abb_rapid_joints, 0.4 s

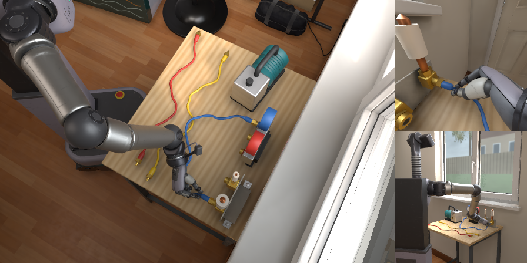R joints 91 64 35 90 32 70 27, 436 -508 56, 63 -39 -67, -56 -83 -5, 0, tips 13 31 106, 13 47 106, 6 38 53, -8 36 47. Torso joints 813. Base. Camera 441 -689 1101, 1 35 -94, 100 -9 -2
MoveAbsJ [90.8,64.0,35.2,90.2,32.1,70.3,26.8], vmax, fine, tool0;
g_MoveTo 0.0;
Set_thumb [12.9,30.9,106.0];
Set_index [13.3,46.8,106.4];
Set_middle [5.5,37.5,52.6];
Set_ring [-8.2,36.1,47.3];
Set_torso [813.0];
Set_base [0.0,0.0,0.0];

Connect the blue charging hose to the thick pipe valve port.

MoveAbsJ [89.2,61.6,36.0,85.7,33.4,68.0,26.3], vmax, fine, tool0;
Set_thumb [19.0,75.5,77.7];
Set_index [23.4,4.8,76.8];
Set_middle [5.5,37.6,52.5];
Set_ring [-8.2,36.0,47.4];
